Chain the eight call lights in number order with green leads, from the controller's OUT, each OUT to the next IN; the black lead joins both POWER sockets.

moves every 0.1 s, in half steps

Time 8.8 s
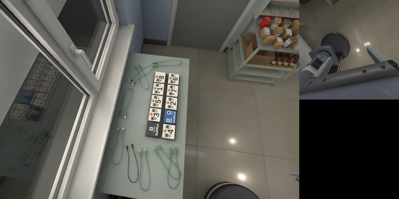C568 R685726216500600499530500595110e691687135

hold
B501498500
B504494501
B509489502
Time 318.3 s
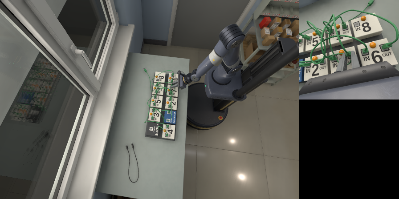C568 R548775390438579506509500600015e607648395

hold
R498504499
R498504501
hold
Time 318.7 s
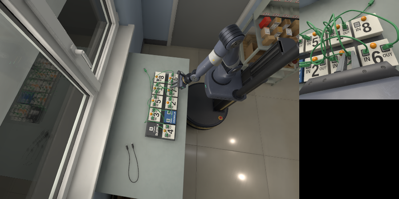C568 R547776390438579506510500600015e606649395

R502504501
hold
R502506499500498500500
hold
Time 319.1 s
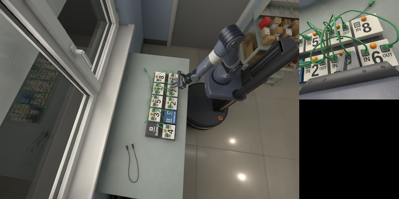C568 R547776390438578505509500600015e606649395

hold
hold
R498506501
R496506501
hold
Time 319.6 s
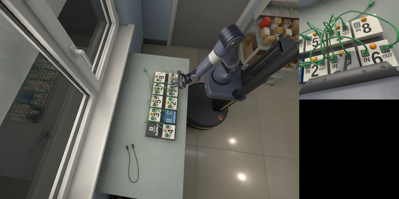C568 R547775390438578505509500600015e606649395

R498504501
R501504498499498498500
hold
R502504499
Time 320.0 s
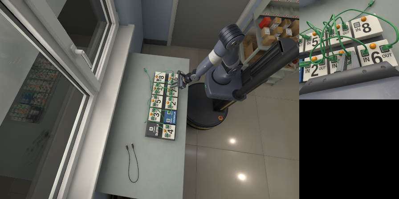C568 R547776390438578505508500600015e606649395

R500504500498498499500
hold
R496504501
R496504501500498500500
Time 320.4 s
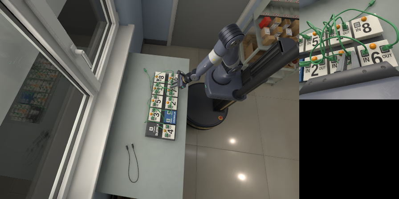C568 R547776390438579504508501600015e606649396

R496506499
R498504501
hold
R501504498
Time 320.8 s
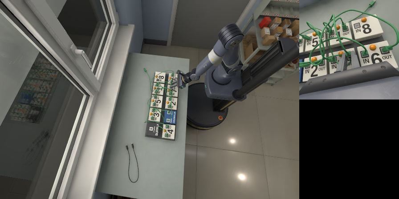C568 R546776391438578504507500600015e606649396

R502504499
R502506499
R501506502499498498500
hold
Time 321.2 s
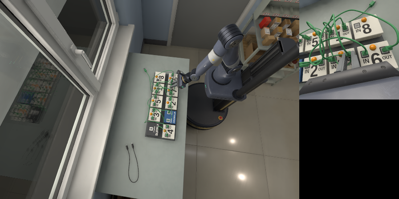C568 R546776391438578504507500600015e605649396

hold
R501504498
R504506499
R504506499497498497500
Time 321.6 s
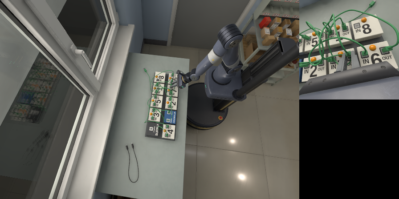C568 R546776391437578504506500600015e605649396

R506504498
R508504500
R508506500
R506506500
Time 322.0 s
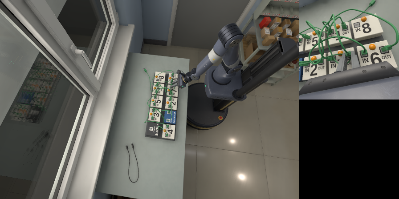C568 R547776391438578503506501600015e606649396

R504504501
R504504501
R504506501
R506506500
R508504500
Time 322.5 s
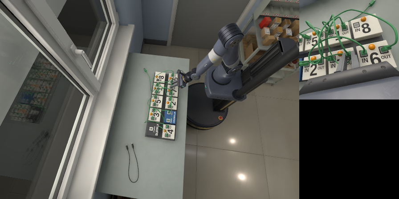C568 R547776391438578503506501600015e606649397

R510504497
R509506495
hold
R508506498
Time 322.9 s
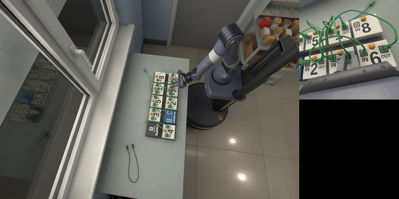C568 R548776391438578503506501600015e606649396

R510506497
hold
R510506497
hold
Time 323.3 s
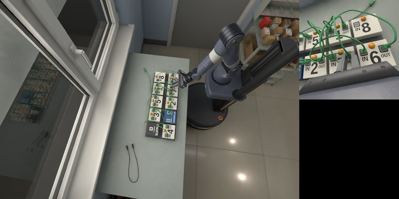C568 R549775391438578503506501600015e607648396

R503506495
hold
R499506496
R497504497499500498500
